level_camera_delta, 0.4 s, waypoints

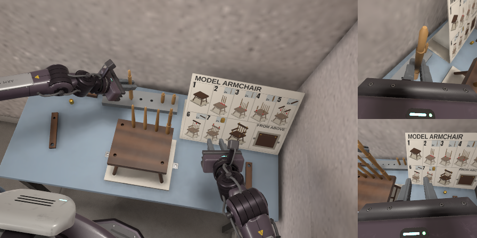R 205 875 352, -3 59 81, 100 0 4, 26. L -71 974 607, 70 59 39, 49 0 -87, 11. Base. Camera 1191, 9 89 44, 99 -10 0

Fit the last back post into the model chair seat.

R500500500500500500500 L488435411500524501489 B500500500
